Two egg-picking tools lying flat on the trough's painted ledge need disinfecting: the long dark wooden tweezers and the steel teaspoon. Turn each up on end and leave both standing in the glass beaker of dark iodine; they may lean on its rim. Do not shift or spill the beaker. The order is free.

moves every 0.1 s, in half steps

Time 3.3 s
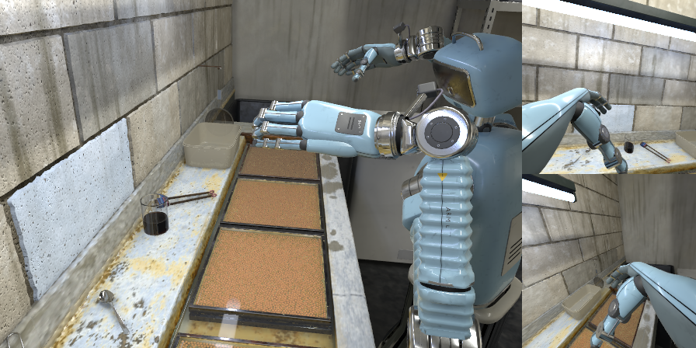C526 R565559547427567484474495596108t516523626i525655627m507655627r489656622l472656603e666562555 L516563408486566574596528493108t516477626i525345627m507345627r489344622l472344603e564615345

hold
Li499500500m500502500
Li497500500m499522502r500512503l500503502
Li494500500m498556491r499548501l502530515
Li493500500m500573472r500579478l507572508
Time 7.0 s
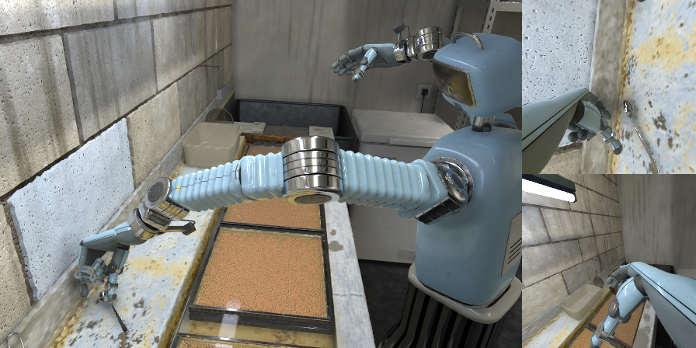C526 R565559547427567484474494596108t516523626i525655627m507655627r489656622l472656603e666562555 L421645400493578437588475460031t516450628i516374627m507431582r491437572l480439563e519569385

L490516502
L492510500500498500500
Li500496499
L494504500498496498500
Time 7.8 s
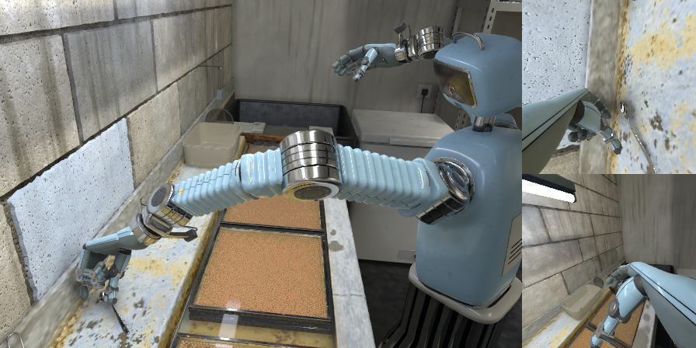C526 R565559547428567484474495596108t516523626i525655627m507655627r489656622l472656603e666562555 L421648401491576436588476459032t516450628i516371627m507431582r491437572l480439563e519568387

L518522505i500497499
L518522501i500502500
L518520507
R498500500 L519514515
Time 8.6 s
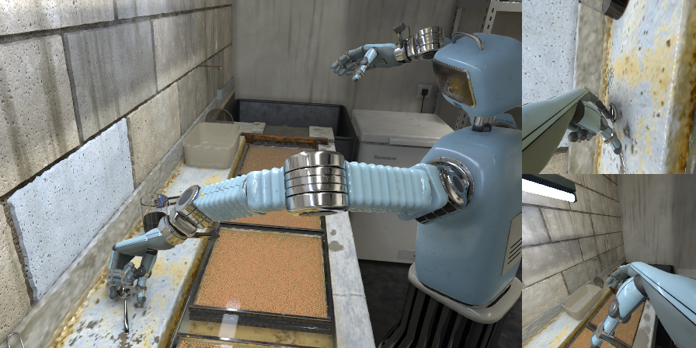C526 R565559547428567484473495596108t516523626i525655627m507655627r489656622l472656603e666562555 L434653408493576436589476461032t516450628i516372627m507431582r491437572l480439563e521572380

L551500523
L551500517
L544500508
L534500504
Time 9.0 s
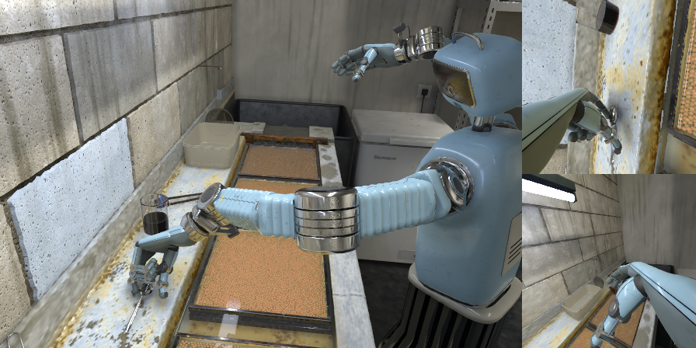C526 R565559547428567484473495596108t516523626i525655627m507655627r489656622l472656603e666562555 L443653411492576436589476461032t516450628i516372627m507431582r491437572l480439563e524581371

L518498501
hold
L498490500
L494480500
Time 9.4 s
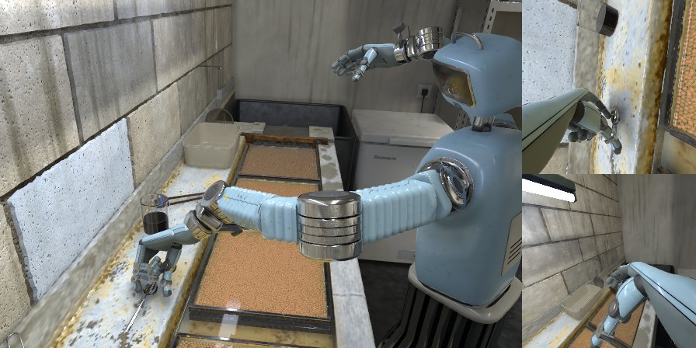C526 R565559547428567484474495596108t516523626i525655627m507655627r489656622l472656603e666562555 L445651412493576436589475461032t516450628i516372627m507431582r491437572l480439563e525583369

L496472498
L498470500t500495500i501506501
L500482502502498502500
L498494504502492506500i500505500
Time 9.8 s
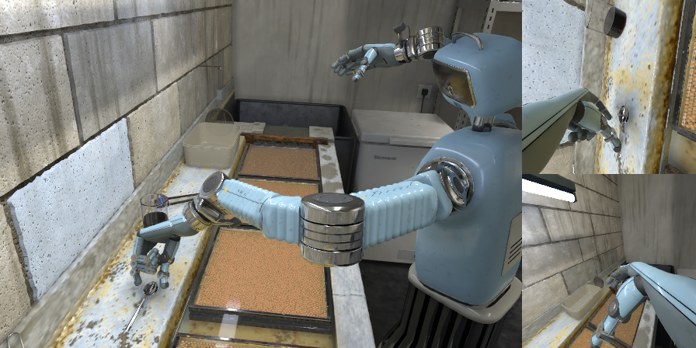C526 R565559547428567484474495596108t516523626i525655627m507655627r489656622l472656603e666562555 L444647412493577436589477462026t517446628i517377628m507430582r491437572l480439563e526584368

L498500506504488510500t500496500i500503500
L498502510503484514500t499499500m500501499r500500499l500500499e489476521
L498502510503482514500t499498500i500502500m500501496r500500497l500500497e484468531
L496502510503484512500t499500500i500501500m500501500r500499500l501500500e484468533
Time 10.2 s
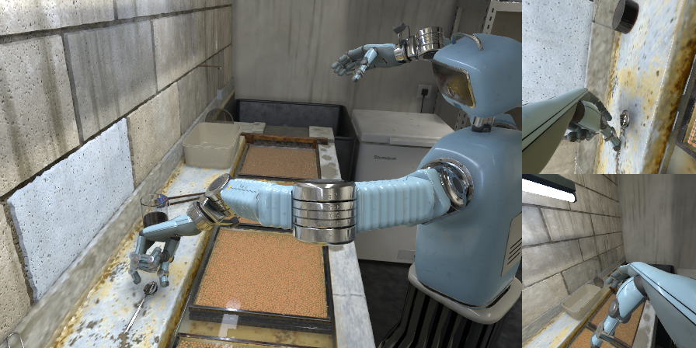C526 R565559547428567484474495596108t516523626i525655627m507655627r489656622l472656603e666563555 L443648414493578437595487473023t517444628i516380628m506431581r491438570l479439561e524579373

L498500508504488510500t500499500i500502500m501501498r500499498l501500499
L498500504504492506500t499500500i500501500m501501501r500499501l501500502
L500500500502496502500t500499500i500503500m500501497r500500498l501500499
Lt499498500i500499500m500500501r500500501l501500501
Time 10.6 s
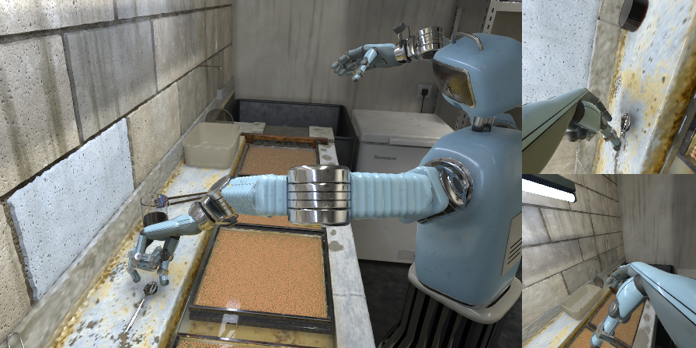C526 R565559547428567484474495596108t516523626i525655627m507655627r489656622l472656603e666562555 L443648414493579438597491478022t517444628i516382628m507431581r491437570l480439562e522575377

Lt499499500i500502500m500500499r499500500l501500500
Lt499498500i500498500m500500501r499500501l500500501
L500502502
L500508508500496500500
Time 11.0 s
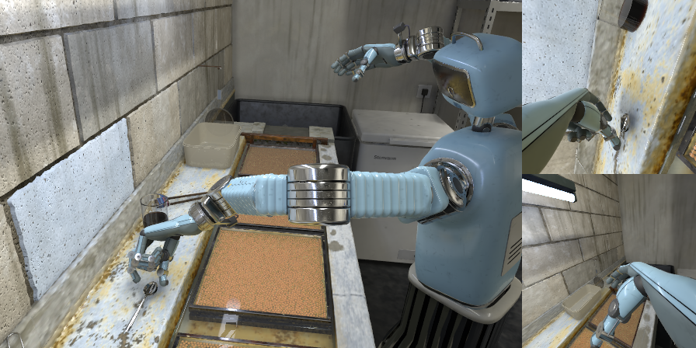C526 R565559547428567484474495596108t516523626i525655627m507655627r489656622l472656603e666562555 L443648415494579439597491478021t517443628i516380628m507430582r490437571l479439562e522575377

L498514510500490500500
L498520508500490500500
L500526506500492500500
R500498498 L500524502
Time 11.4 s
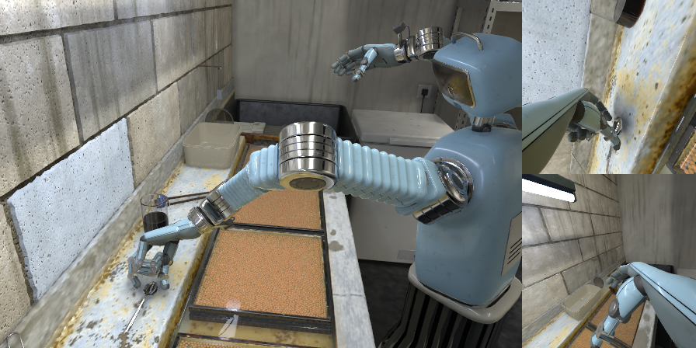C526 R565559547428567484474495596108t516523626i525655627m507655627r489656622l472656603e666562555 L443652416497578438598491484021t517443628i516380628m507430582r490437571l479439562e518566391

L500520502
L500510502
hold
hold
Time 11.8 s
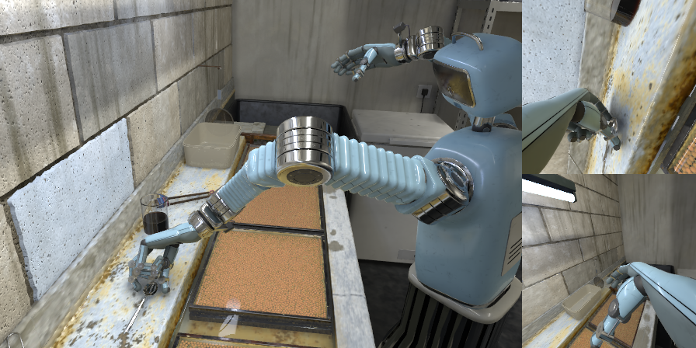C526 R565559547428567484474495596108t516523626i525655627m507655627r489656622l472656603e665562555 L443655417498579438598491485021t517443628i516380627m507430582r490437571l479439562e517565394

Lt500497499i500505500
hold
Li500505500
L500500498t499495499i500505500
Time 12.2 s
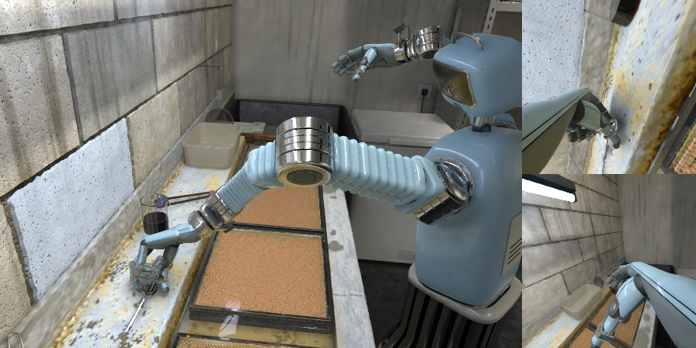C526 R565559547428567484474495596108t516523626i525655627m507655627r489656622l472656603e665562555 L443655417498579438598491485017t517441627i516384627m507430582r490437571l479439562e517565394

Lt499495499i500505500
Lt499495499i500505500
Lt499495499i500505500
Lt499495500i500505500
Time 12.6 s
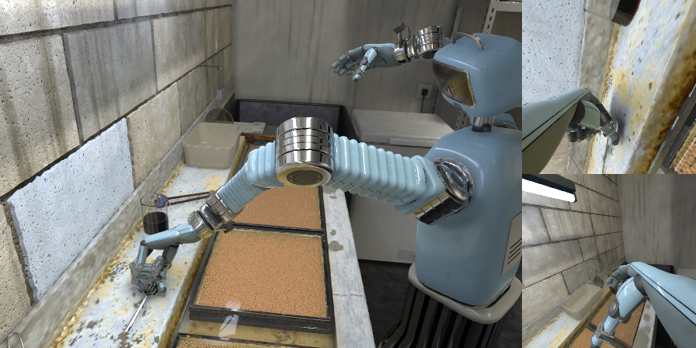C526 R565559547428567484474495596108t516523626i525655627m507655627r489656622l472656603e666562555 L443655416498579438598491485008t517435627i516390628m507430582r490437571l479439562e517565394

Lt499495502i500505500
Lt499495501i500505500
Lt499494499i500505500
Lt499496498i500505500
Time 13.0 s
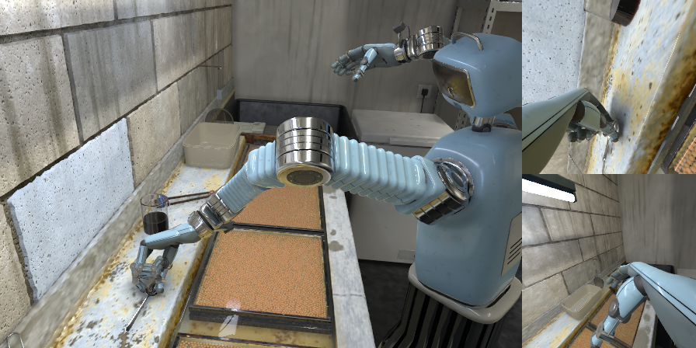C526 R565559547428567484474495596108t516523626i525655627m507655627r489656622l472656603e666562555 L443655416498579438598491485000t517429628i516394628m507431582r490437571l479439562e517565394

Li501505500
Li501505500
Li501505500
Li500506500
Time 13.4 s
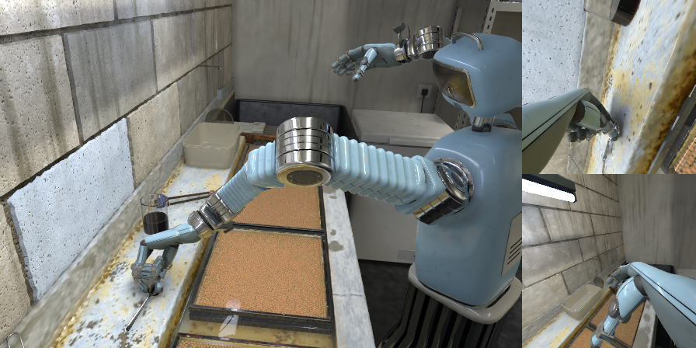C526 R565559547428567484474495596108t516523626i525655627m507655627r489656622l472656603e666562555 L443655416498579438598491485000t517428627i517398628m507431582r490437571l479439562e517565394

Lt499503502i500506500
Li500506500
Li501506499
Lt499498499i501505498m500499499
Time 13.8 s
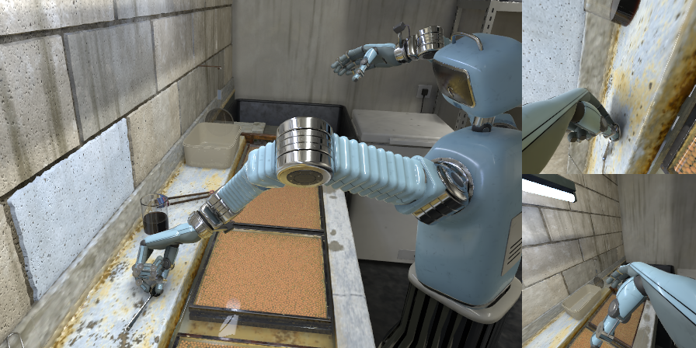C526 R565559547428567484474495596108t516523626i525655627m507655627r489656622l472656603e666562555 L443655416498579438598491485000t518429628i518403628m507432582r490437571l479439562e517565394

Lt499489495i502514495m501500497r500500497l501500498
Lt500482490i504522491m501501496r500500496l501500496
Lt500484491i504521492m501501496l502500496
Lt500487493i504518493m501501496r500500496l501500496
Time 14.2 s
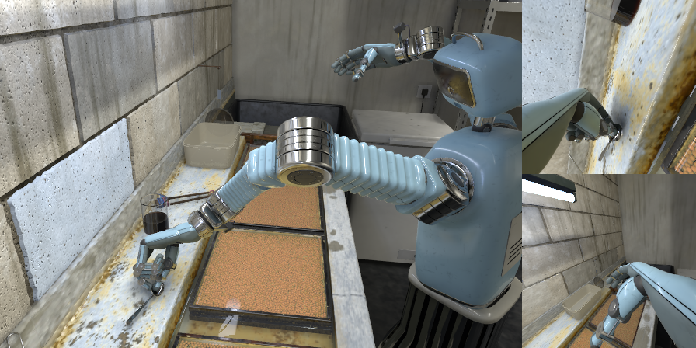C526 R565559547427567484474495596108t516523626i525655627m507655627r489656622l472656603e666562555 L443655416498578438598491485000t518422624i519409625m507434581r491438568l479439559e517565394

Lt500487493i504519492m501501496r500500496l501500497
L502502500r500500496l500500497
Lt500483492i504522491m501501496r500500496l500500497
Lt500483493r500500496l500500497
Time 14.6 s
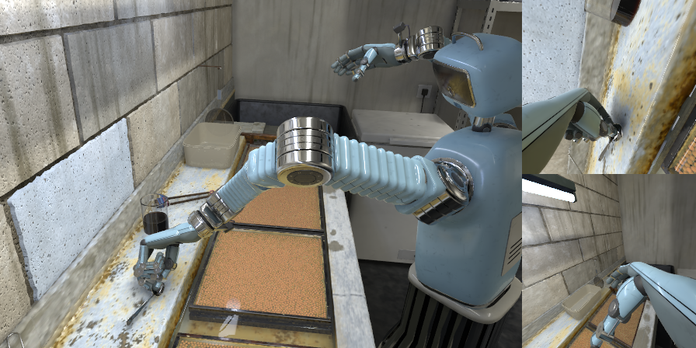C526 R565559547428567484474495596108t516523626i525655627m507655627r489656622l472656603e666562555 L443655416498578438598491485000t518422624i519410625m507434580r491438563l479439555e517565394

hold
L502500500r499499497l501499497
L502488498
L500472498
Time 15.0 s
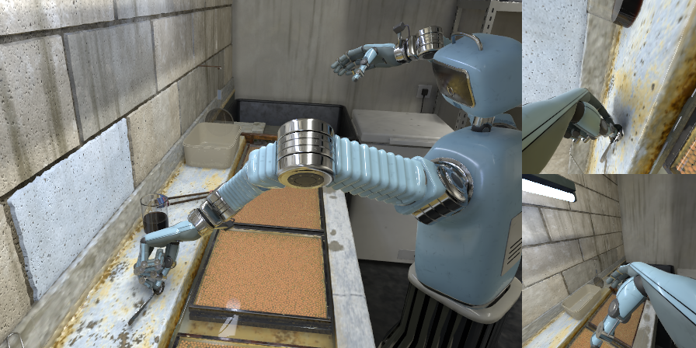C526 R565559547428567484474495596108t516523626i525655627m507655627r489656622l472656603e666562555 L443654417498579438598491485000t518423625i519411626m507434580r491438560l479438552e518565393

L500450502504500502500t500485493i503517493r500499498l500499498
L502434510508500502500t500489495i502512496r500499497l500499497
L501432524518500501500t499492497i501509498
L500434536528500501500t499490496i501512496r499498499l500500499
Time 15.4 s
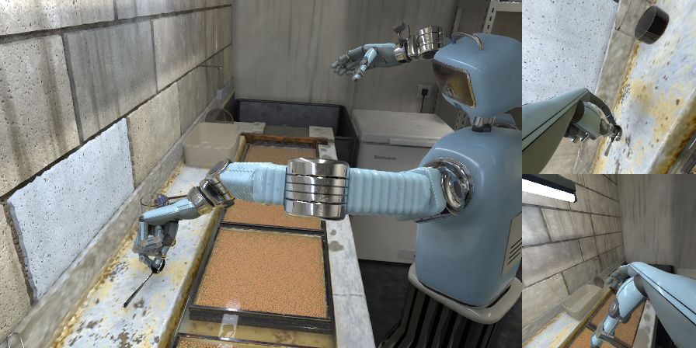C526 R565559547428567484473495596108t516523626i525655627m507655627r489656622l472656603e666562555 L443640421497585447598494484000t519423626i521410627m507434580r491437557l478437549e521573379

L500434542532500504500t499488495i499515494
R502500500 L500436544534500504500t500485493i502517492l501501501
L500438544534500504500t500483492i504519491
L498440544534498504500t500482491i504521490
